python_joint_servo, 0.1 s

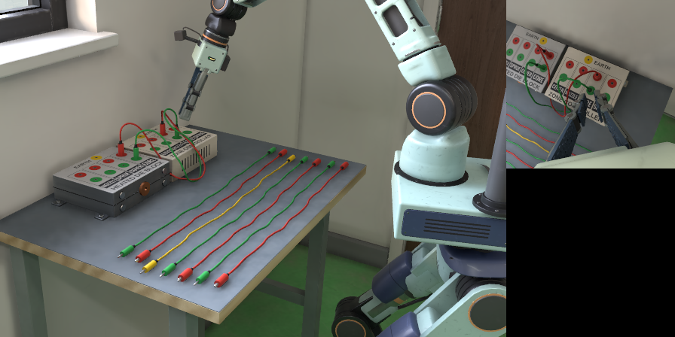R joints 33 33 9 88 16 45 -57, 612 -204 132, 35 13 -93, 36 -93 0, 19. Torso joints 288. Base. Camera 200 1249 640, 15 -90 -40, -98 -18 3
arm.servo_j([0.570, 0.583, 0.153, 1.542, 0.271, 0.777, -0.990])
arm.gripper.move(0.019)
torso.move(0.288)
base.move(0.000, 0.000, 0.000)

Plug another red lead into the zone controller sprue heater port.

arm.servo_j([0.583, 0.529, 0.151, 1.529, 0.268, 0.848, -0.984])
